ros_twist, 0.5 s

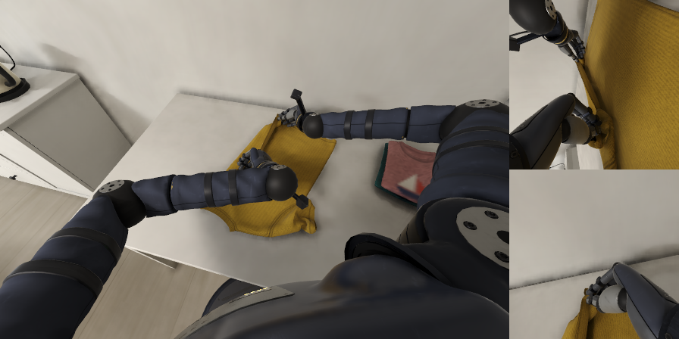R 638 -350 43, 64 42 -64, 55 -83 0, 0, tips 15 41 125, 22 54 127, 2 48 124, -12 47 122, -28 49 109. L 440 -133 42, 41 49 -77, -76 65 1, 0, tips 14 -42 125, 22 -52 126, 5 -53 127, -12 -47 121, -27 -48 110. Base. Head -22 54. Camera 118 -28 534, 54 -22 -81, -37 -93 0

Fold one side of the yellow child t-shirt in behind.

right_twist: {linear: {x: 0.000, y: 0.000, z: 0.000}, angular: {x: 0.00, y: 0.00, z: 0.00}}
right_gripper: {position: 0.000}
right_thumb: {thumb_x: 0.000, thumb_y: 0.000, thumb_z: 0.000}
right_index: {index_x: 0.000, index_y: 0.000, index_z: 0.000}
right_middle: {middle_x: 0.000, middle_y: 0.000, middle_z: 0.000}
right_ring: {ring_x: 0.000, ring_y: 0.000, ring_z: 0.000}
right_little: {little_x: 0.000, little_y: 0.000, little_z: 0.000}
left_twist: {linear: {x: 0.030, y: 0.020, z: 0.060}, angular: {x: -0.12, y: 0.08, z: -0.08}}
left_gripper: {position: 0.000}
left_thumb: {thumb_x: 0.000, thumb_y: 0.000, thumb_z: 0.000}
left_index: {index_x: 0.000, index_y: 0.000, index_z: 0.000}
left_middle: {middle_x: 0.000, middle_y: 0.000, middle_z: 0.000}
left_ring: {ring_x: 0.000, ring_y: 0.000, ring_z: 0.000}
left_little: {little_x: 0.000, little_y: 0.000, little_z: 0.000}
cmd_vel: {linear: {x: 0.000, y: 0.000}, angular: {z: 0.000}}
head: {pan: 0.00, tilt: 0.00}
